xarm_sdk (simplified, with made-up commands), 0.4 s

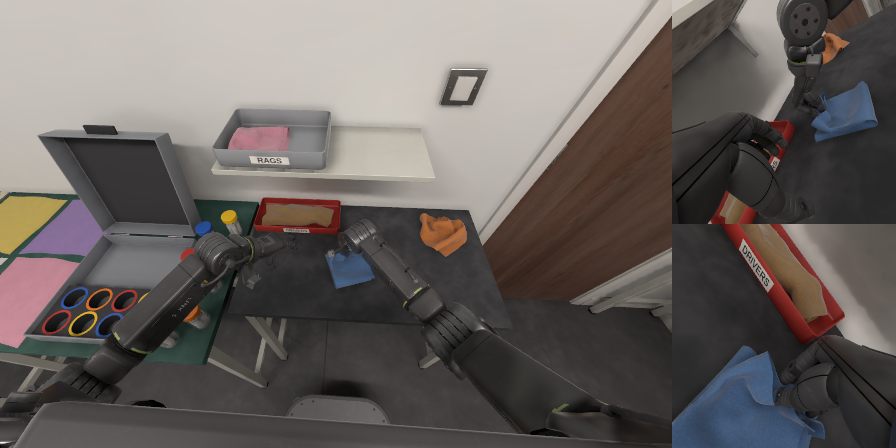R 559 1 23, -13 -4 -99, 93 34 -13, 0, tips 11 36 105, 19 44 106, 2 43 107, -11 39 102, -23 40 92. L 469 164 133, 14 -11 -98, -77 62 -18, 59, tips 13 -3 105, 18 -75 105, 3 -75 105, -11 -76 102, -23 -78 91. Base. Camera 130 6 709, 63 4 -78, 6 -100 0
right.set_servo_cartesian([558.7, 0.9, 22.9, -172.4, 0.0, 110.0])
right.set_gripper_position(0)
right.move_thumb(11.2, 36.5, 105.0)
right.move_index(19.3, 43.7, 106.0)
right.move_middle(1.6, 42.9, 107.3)
right.move_ring(-10.7, 38.7, 102.5)
right.move_little(-22.9, 39.6, 91.6)
left.set_servo_cartesian([468.9, 163.7, 133.2, -169.9, 0.1, -128.9])
left.set_gripper_position(626)
left.move_thumb(12.5, -3.2, 104.8)
left.move_index(17.6, -75.2, 105.5)
left.move_middle(3.1, -75.3, 105.5)
left.move_ring(-10.6, -76.0, 102.3)
left.move_little(-23.1, -77.7, 90.8)
base.move(0.0, 0.0, 0.0)

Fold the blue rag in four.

right.set_servo_cartesian([563.0, 2.0, 21.6, -172.4, 0.0, 110.0])
right.move_thumb(13.2, 40.5, 102.0)
right.move_index(17.3, 41.7, 104.1)
right.move_middle(3.6, 42.9, 104.3)
right.move_ring(-10.7, 45.7, 102.5)
right.move_little(-23.9, 45.6, 91.6)
left.set_servo_cartesian([469.0, 163.7, 133.1, -170.0, 0.1, -128.9])
left.set_gripper_position(623)
left.move_thumb(12.6, -4.0, 104.7)
left.move_index(17.6, -74.8, 105.4)
left.move_middle(3.2, -75.0, 105.5)
left.move_ring(-10.5, -76.2, 102.3)
left.move_little(-23.4, -76.8, 90.7)
base.move(-0.1, 0.0, 0.0)
